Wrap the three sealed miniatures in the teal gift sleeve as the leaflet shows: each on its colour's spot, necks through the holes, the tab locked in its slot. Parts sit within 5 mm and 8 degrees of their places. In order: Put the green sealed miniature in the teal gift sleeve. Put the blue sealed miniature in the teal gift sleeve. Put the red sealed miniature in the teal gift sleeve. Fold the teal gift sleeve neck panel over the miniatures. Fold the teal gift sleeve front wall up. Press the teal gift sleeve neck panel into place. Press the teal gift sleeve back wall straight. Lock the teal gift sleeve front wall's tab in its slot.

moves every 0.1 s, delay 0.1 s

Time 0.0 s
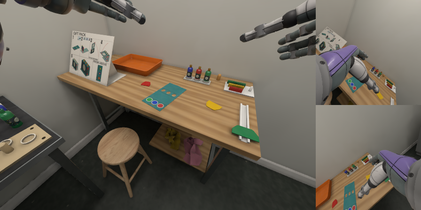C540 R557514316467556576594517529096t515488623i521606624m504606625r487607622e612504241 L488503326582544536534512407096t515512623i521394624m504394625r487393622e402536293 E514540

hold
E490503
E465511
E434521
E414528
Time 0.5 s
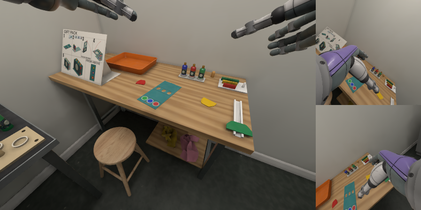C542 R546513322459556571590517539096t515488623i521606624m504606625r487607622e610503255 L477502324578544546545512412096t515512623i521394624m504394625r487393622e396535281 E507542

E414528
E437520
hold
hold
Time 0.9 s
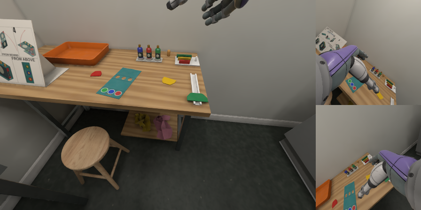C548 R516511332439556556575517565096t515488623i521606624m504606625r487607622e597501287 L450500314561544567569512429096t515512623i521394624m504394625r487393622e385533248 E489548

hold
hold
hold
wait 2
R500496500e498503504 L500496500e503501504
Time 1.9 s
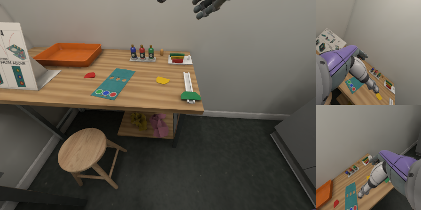C548 R515509333438556555573516566096t515488623i521606624m504606625r487607622e593507294 L448498314560543568570513430096t515512623i521394624m504394625r487393622e388536253 E489548

R500476500e493490505 L500476500e509485510
R500481500e495490504 L500481500e507487507
R500483501e495492504 L500483501e508489507
R499488501e496494503 L500489501499500500500e508494505
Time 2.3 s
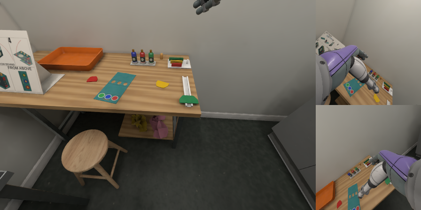C548 R514508335438556555573516566096t515488623i521606624m504606625r487607622e591512297 L448497316560543568570513430096t515512623i521394624m504394625r487393622e391539258 E489548

R499496501499500500500e497499503 L500496502e507500504
Le504503502
hold
R500500500
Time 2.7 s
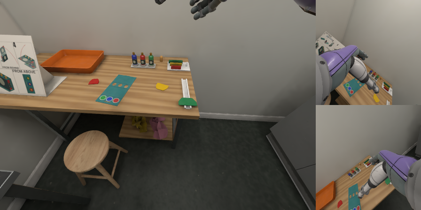C548 R514511336438556555573517566096t515488623i521606624m504606625r487607622e590515299 L448500317560544567570512430096t515512623i521394624m504394625r487393622e393543260 E489548

hold
hold
B500499501
B501497503
B501494505
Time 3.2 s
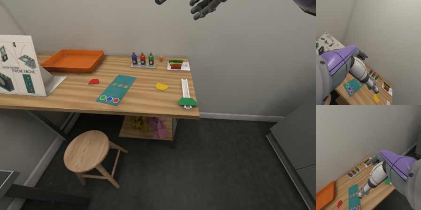C548 R514511336438556555573517566096t515488623i521606624m504606625r487607622e590515299 L448500317560543568570512430096t515512623i521394624m504394625r487393622e393543260 E489548

B501492507
B502489510
B502487512
B502485513
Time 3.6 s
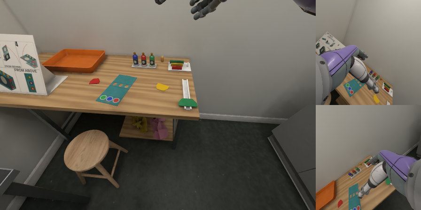C548 R514511336438556555574516566096t515488623i521606624m504606625r487607622e590515300 L448499317560543568570512430096t515512623i521394624m504394625r487393622e393543260 E489548

B503484515
B504481518
B504479520
B504477521
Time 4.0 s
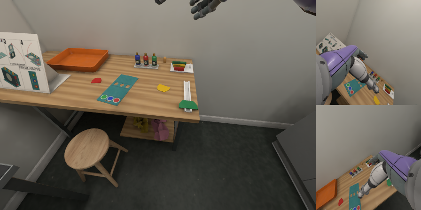C548 R514511336438556555574516566096t515488623i521606624m504606625r487607622e591515300 L448499317560543568570512430096t515512623i521394624m504394625r487393622e394543259 E489548

B504475523
B505473524
B505472526
B506470528
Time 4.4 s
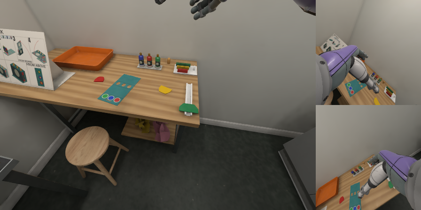C548 R514511336438556555574516566096t515488623i521606624m504606625r487607622e591515300 L448499317560543568570512430096t515512623i521394624m504394625r487393622e394543259 E489548

B506469529
B506467530
B506466531
B507465532
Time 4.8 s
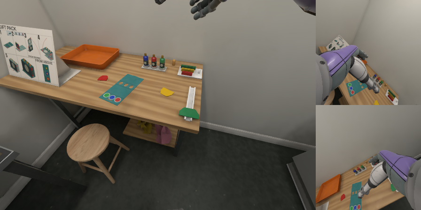C548 R514511336438556555574517566096t515488623i521606624m504606625r487607622e591515300 L448499317560543568570512430096t515512623i521394624m504394625r487393622e394543259 E489548

B507464534
B507463535
B508461536
B508461536
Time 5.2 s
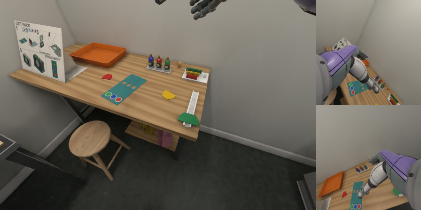C548 R514511336438556555574517566096t515488623i521606624m504606625r487607622e591515301 L448499317560543568570512430096t515512623i521394624m504394625r487393622e394543259 E489548

B508460536
B508459537
B508460537
B508459538
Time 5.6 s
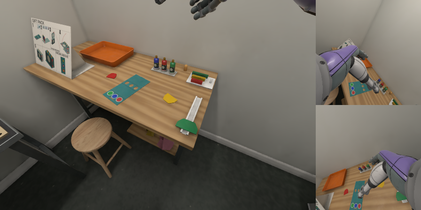C548 R514511336438556555574517566096t515488623i521606624m504606625r487607622e590515301 L448499317560543568570512430096t515512623i521394624m504394625r487393622e394543259 E489548

B508459538
B508458539
B508459538
B508459538
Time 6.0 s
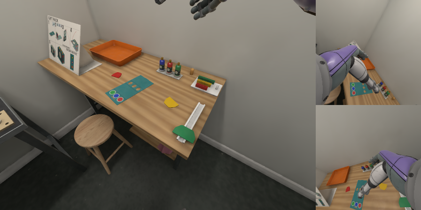C548 R514511336438556555574517566096t515488623i521606624m504606625r487607622e591515301 L448499317560543568570512430096t515512623i521394624m504394625r487393622e394543259 E489548

B508460537
B508460537
B507462535
B507462535
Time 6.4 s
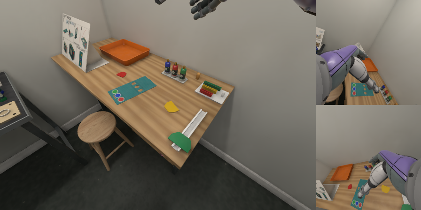C548 R514511336438556555574517566096t515488623i521606624m504606625r487607622e590515300 L448499317560543568570512430096t515512623i521394624m504394625r487393622e394543259 E489548

B507463534
B507464534
B507465532
B507465532
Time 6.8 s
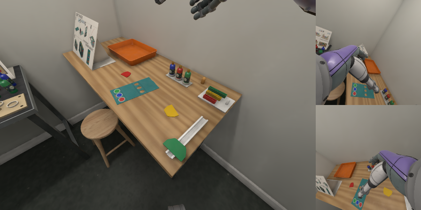C548 R514511336438556555574517566096t515488623i521606624m504606625r487607622e590515300 L448499317560543568570512430096t515512623i521394624m504394625r487393622e394543259 E489548

B506467530
B506469529
B506470528
B505472526
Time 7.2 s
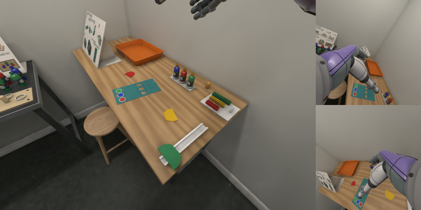C548 R514511336438556555573517566096t515488623i521606624m504606625r487607622e590515300 L448499317560543568570513430096t515512623i521394624m504394625r487393622e393543259 E489548

B505474524
B504475523
B504477521
B504479519
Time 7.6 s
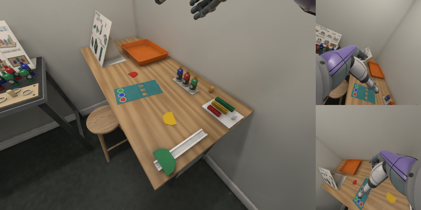C548 R514511336438556555573517566096t515488623i521606624m504606625r487607622e590515300 L448499317560543568570512430096t515512623i521394624m504394625r487393622e393543259 E489548

B504481517
B503483516
B502485514
B502488512
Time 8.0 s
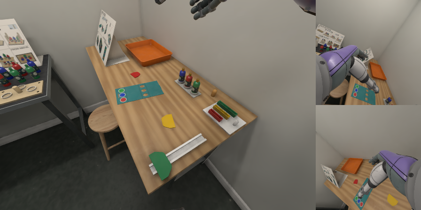C548 R514511336438556555573517566096t515488623i521606624m504606625r487607622e590515299 L448499317560543568570512430096t515512623i521394624m504394625r487393622e393543259 E489548

B502490509
B501492507
B501494505
L500500499 B501496503
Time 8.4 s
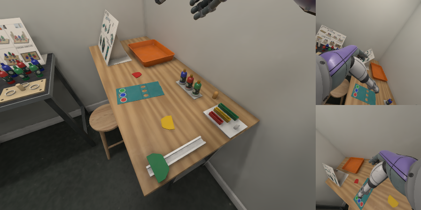C548 R514511336438556555573517566096t515488623i521606624m504606625r487607622e590515299 L448499317560544568570512430096t515512623i521394624m504394625r487393622e393543260 E489548

hold
hold
hold
hold
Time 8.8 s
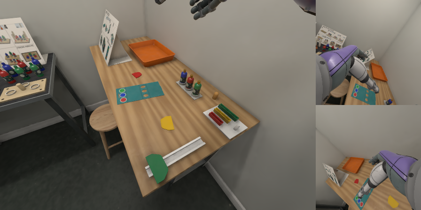C548 R514511336438556555573517566096t515488623i521606624m504606625r487607622e590515299 L448500317560543568570512430096t515512623i521394624m504394625r487393622e393543260 E489548

hold
hold
Rm500498500
Ri498500500m500481499r500489501
Ri496500500m500456485r500458494
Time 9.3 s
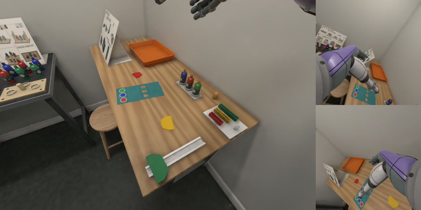C548 R514511336438556555573517566096t515488623i521606624m504604625r487606622e590515299 L448499317560543568570512430096t515512623i521394624m504394625r487393622e393543260 E489548

Ri495500500m502445462r502437467
Rm502460457r503451448
Ri498500500m502484470r502479458
Rr501497480
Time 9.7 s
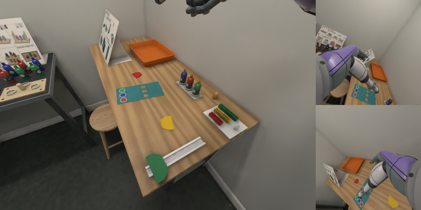C548 R514511336438556555573517566072t515488623i516604624m506545585r490540580e590515299 L448499317560543568570512430096t515512623i521394624m504394625r487393622e393543260 E489548

Rm500499494r500499493
Rm500500495r500500495
Rm500500497 Lm500502500
Li498500500m500519499r500511501
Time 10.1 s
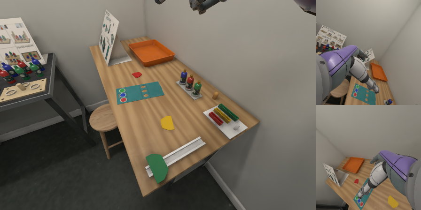C548 R514511336438556555573517566072t515488623i515606624m506544575r490540567e590515299 L448499317560543568570512430096t515512623i521394624m504394625r487393622e393543260 E489548

Li496500500m500544485r500542494
Li495500500m502554462r502563467
Lm502540457r503550448
Li498500500m502516470r502522457
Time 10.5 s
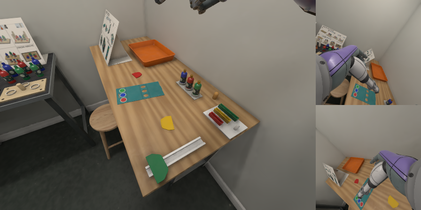C548 R514511336438556555573517566072t515488623i515606624m506544575r490540566e590515299 L448499317560543568570512430076t515512623i517395624m505448598r488451601e393543260 E489548

Lr501502478
Lm500501494r500500492
Lm500500496r500499496
Lm500500497
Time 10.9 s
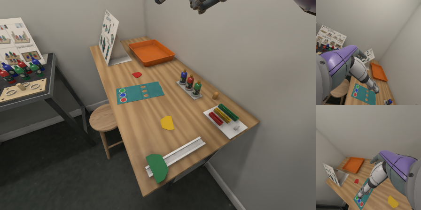C548 R514511336438556555573517566072t515488623i515606624m506544575r490540566e590515299 L448499317560543568570512430072t515512623i515395624m506456577r490460567e393543260 E489548

R497502499498499502500
R493506498496497504500
R488510496493495507500
R484513494490493510500e503506499
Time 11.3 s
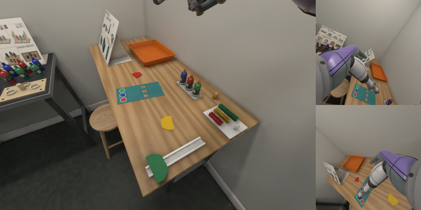C548 R512512336434556551571522567072t515488623i515606624m506544575r490540566e590517299 L448499317560543568570512430072t515512623i515394624m506456575r490459566e393543260 E489548

R480515490486491514500e504508499
R477516486483491517500e505511499
R474516481479490520500e502515500
R472512477475490524500e504517499
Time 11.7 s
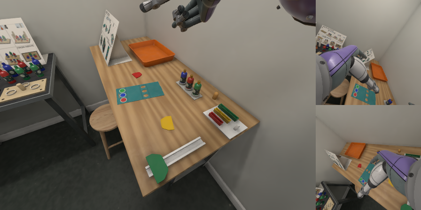C548 R502519330418548530554551567072t515488623i515606624m506544575r490540566e591521299 L448499317560543568570512430072t515512623i515394624m506456575r490459566e393543260 E489548

R471506474471491527500e506517498
R472500471466492530500e507519497
R475491469462493533500e506521496
R481480472458495534500e508525495
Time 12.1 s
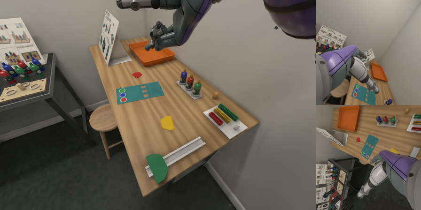C548 R489519318402518504518590539072t515488623i515606624m506544575r490540566e593529298 L448499317560543568570512430072t515512623i515394624m506456575r490459566e393543260 E489548

R487469477452496536500e507525494
R495461488449498537500e508524492
R503453500444500538500e509525491
R514451515441502538500e508525490
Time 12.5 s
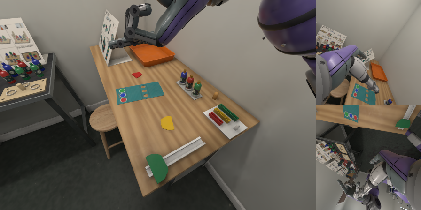C548 R485503310406466507466589470072t515488623i515606624m506544575r490540566e596539295 L448500317560543568570512430072t515512623i515394624m506456575r490459566e393543260 E489548

R524455531439503537500e509524488
R534462547436503537500e509524487
R542474560435504537500e508524486
R549491570434505536500e508523485
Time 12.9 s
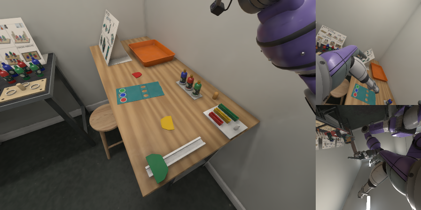C548 R497485326432449554435508425072t515488623i515606624m506544575r490540566e600547290 L448499317560543568570512430072t515512623i515394624m506456575r490459566e393543260 E489548

R553509574435505536500e508522484
R554528572437506534500e508520484
R553546567437507533500e507518484
R552559558439507532500e507517484
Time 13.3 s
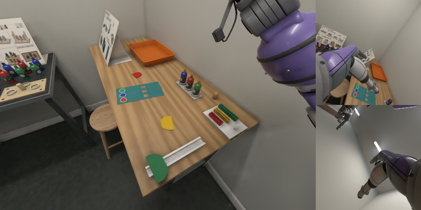C548 R520492358455492589450419468072t515488623i515606624m506544575r490540566e604555283 L448500317560543568570512430072t515512623i515394624m506456575r490459566e393543260 E489548

R548570547442508530500
R542576534445509528500
R536576520449509525500e506510485
R530574508452509522500e506509486
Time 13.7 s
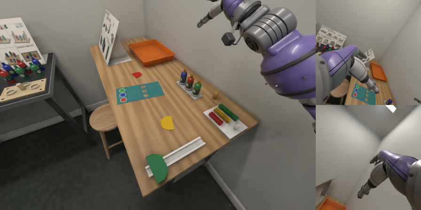C548 R539524375455546577492412547072t515488623i515606624m506544575r490540566e607560276 L448499317560543568570512430072t515512623i515394624m506456575r490459566e393543260 E489548

R524569498456508519500e505507488
R520563490460508517500e505505489
R516554485465507514500e505503489
R512545483470506511500e504502491
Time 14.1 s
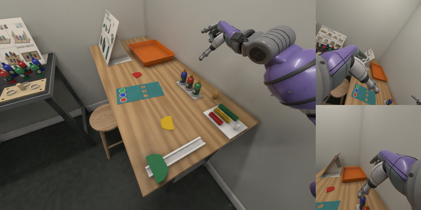C548 R548554372445570545519458589072t515488623i515606624m506544575r490540566e609562271 L448499317560543568570512430072t515512623i515394624m506456575r490459566e393543260 E489548

R508536484475505509500e503501494
R506529485479504507500e503501495
R504519488485503505500e502500497
R503512491490502503500e502500498
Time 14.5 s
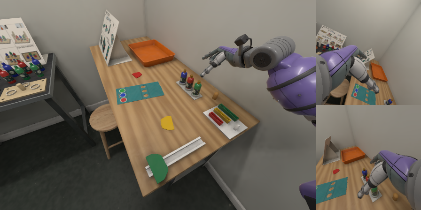C548 R551568364438574524528493596072t515488623i515606624m506544575r490540566e611563268 L448500317560543568570512430072t515512623i515394624m506456575r490459566e393543260 E489548

hold
R501502499
R500500500
R500500500
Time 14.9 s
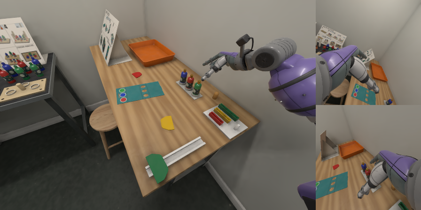C548 R552570362436574520530500595072t515488623i515606624m506544575r490540566e611563268 L448499317560543568570512430072t515512623i515394624m506456575r490459566e393542260 E489548

hold
Rt500505501i500496501 L499504502500501501500t500495501i500504501
R502502501t500510502i500490502 L496511505500502503500t500490502i500510502
R503504502t500512501i500489501 L492521509500503505500t500488501i500511501
R504506502t500513500i500487500 L489531513499504508500t500489499i500513496
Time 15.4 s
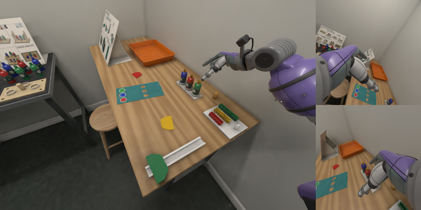C548 R552571363436574520530500595061t515495625i515598625m506544575r490540566e611563268 L447502318560545566569514429061t515505625i515402626m506456575r490459566e391547256 E489548

R505507503t500510500i500489500 L487539517499505510500t500490494i500511491
R507508504t500511500i500488500 L486543519499506512500t500489487i500512484
R508509504t500503500i500499500 L485544519500506512500t501489484i501511486
R509511505t500511499i500490499m500500498r500500499 L485546519500506512500t501490488i501510492
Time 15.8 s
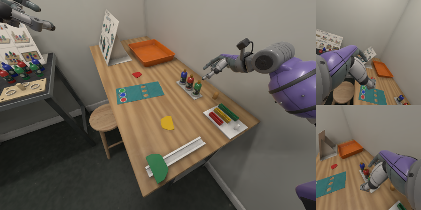C548 R555574364436575520530500596039t515509625i515583625m506544575r490540566e611563267 L441519325557555561559523423036t516489616i516420612m506456575r490459566e389557245 E489548

R509512505t500499500i500498500m500500499r500501500 L485545519499506512500t501488494i501510498e496514474
R510513505499499500500t500503500i500495500 L485545520499506512500t501490498i501505500e497510478
R511512506t500507500i500493500 L485544520499506511500t500496499i501504500
R511512506t501525496i502476496m500500498r500500498 L485546520499506511500i500502500
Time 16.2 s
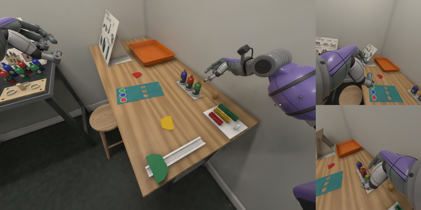C548 R559579366436575519529500596034t515513625i515578625m506544573r490541566e611564266 L435540334552565555547532418018t517476607i517430608m506456575r490459566e388563236 E489548

R509510505t500501500i500501500m500500501r500499500 L485544519500506512500
R508509504 L485546519499506512500t500498500
R507507504 L486544518499506511500i500504499m500500499
R506506504 L487542518500506511500t500499500i500501500
